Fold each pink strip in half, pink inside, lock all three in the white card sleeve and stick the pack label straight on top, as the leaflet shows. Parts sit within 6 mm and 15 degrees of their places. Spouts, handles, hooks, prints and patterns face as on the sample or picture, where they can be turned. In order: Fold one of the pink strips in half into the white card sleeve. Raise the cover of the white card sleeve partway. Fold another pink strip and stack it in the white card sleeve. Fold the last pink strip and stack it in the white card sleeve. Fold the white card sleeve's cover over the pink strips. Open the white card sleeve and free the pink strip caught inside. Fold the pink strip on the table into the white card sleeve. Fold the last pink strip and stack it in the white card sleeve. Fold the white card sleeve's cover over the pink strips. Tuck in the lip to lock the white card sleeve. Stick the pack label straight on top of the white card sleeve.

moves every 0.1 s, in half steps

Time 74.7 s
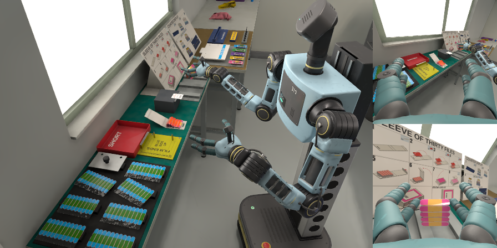C537 R499680631428505569565469570092t519446631i519554631m481539632r481461632e595707550 L514653440450512586586493551112t519566631i519434631m481434631r481566631e593701407

hold
hold
hold
hold
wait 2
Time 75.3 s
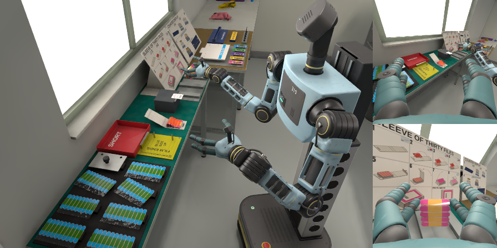C537 R499680631429504570566469569092t519446631i519554631m481539632r481461632e594707548 L514653440450512586586493551112t519566631i519434631m481434631r481566631e593702407

R504500501
hold
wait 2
R502500501532498470500e524498532
R502500501565496438500
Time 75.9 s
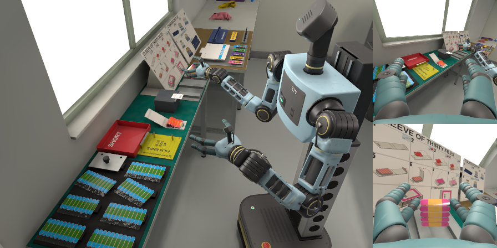C537 R499680631429504570564464568092t519446631i519554631m481539632r481461632e595707549 L514653440450512586586493551112t519566631i519434631m481434631r481566631e593701407

R502500501589496414500
R502498501595494408500e559480595
R502498499598494404500
R501498498598494404500
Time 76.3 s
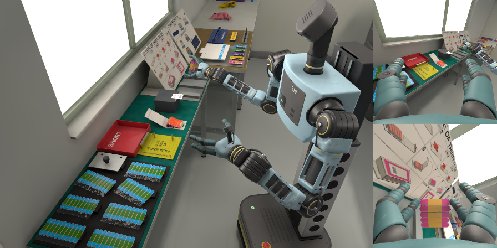C537 R499681631429504570522407528092t519446631i519554631m481539632r481461632e604704563 L514653440450512586586493551112t519566631i519434631m481434631r481566631e593702407

R501498498598494404500e550448609
R501496498594496411500
R499490489573498447500
R498484479548500487500
